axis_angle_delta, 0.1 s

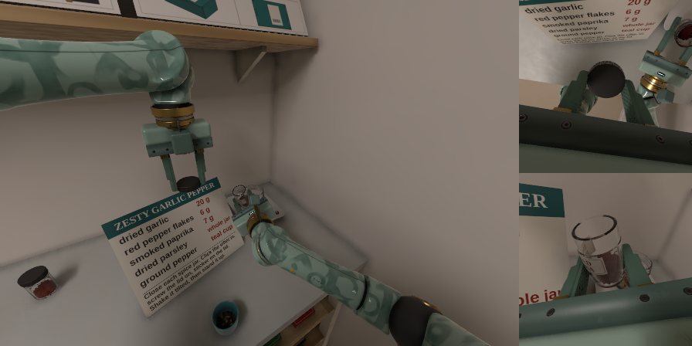R 667 -16 149, 96 28 -2, 27 -89 36, 42. L 525 98 305, 0 0 -100, 37 -93 -1, 46. Base. Camera 170 -11 508, 87 -10 -48, -12 -99 0

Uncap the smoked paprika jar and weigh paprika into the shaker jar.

right position: 4.0 -2.6 0.0; rotation: -0.98 -0.20 0.05 9.5; gripper: 3.3
left position: 0.0 0.0 0.0; gripper: 3.6
base: 0.0 0.0 0.0
